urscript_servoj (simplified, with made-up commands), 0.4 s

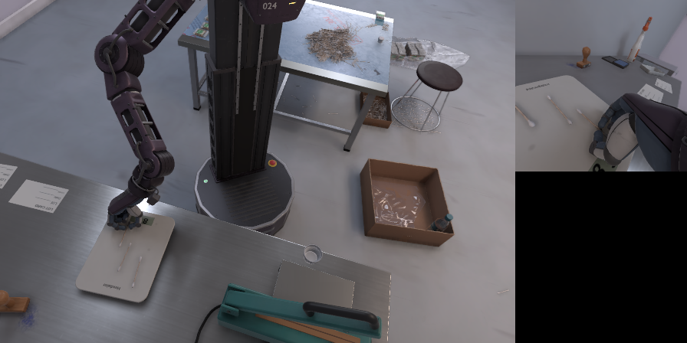R joints 13 56 -41 77 12 -67 143, 416 -505 866, 38 -9 -92, -21 -98 0, 2, tips 15 27 90, 16 47 92, 5 37 62, -9 33 56, -18 33 50. Torso joints 828. Camera 859 -388 1650, -52 27 -81, 36 93 8
servoj([0.2304, 0.9803, -0.7150, 1.3416, 0.2065, -1.1719, 2.4907])
rq_move(250)
set_thumb([0.015, 0.027, 0.090])
set_index([0.016, 0.047, 0.092])
set_middle([0.005, 0.037, 0.062])
set_ring([-0.009, 0.033, 0.056])
set_little([-0.018, 0.033, 0.050])
set_torso([0.828])

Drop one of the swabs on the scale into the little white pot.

rq_move(255)
set_thumb([0.015, 0.029, 0.089])
set_index([0.016, 0.042, 0.091])
set_middle([0.004, 0.037, 0.062])
set_ring([-0.009, 0.033, 0.055])
set_little([-0.017, 0.033, 0.050])
